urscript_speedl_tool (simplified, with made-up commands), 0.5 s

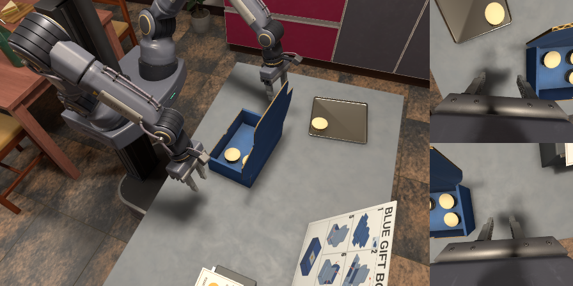R -122 767 448, 21 97 -13, -52 0 -85, 35. L 152 793 820, 15 98 -14, -66 -1 -75, 70. Base. Camera 1759, -8 79 60, 100 10 0

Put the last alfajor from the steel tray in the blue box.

right: speedl(in_tool([0.000, -0.001, 0.000, 0.00, 0.00, 0.00]), a=5)
right: rq_move(173)
left: speedl(in_tool([0.196, -0.079, 0.070, -0.07, -0.01, 0.33]), a=5)
left: rq_move(92)
set_base([0.000, 0.000, 0.000])
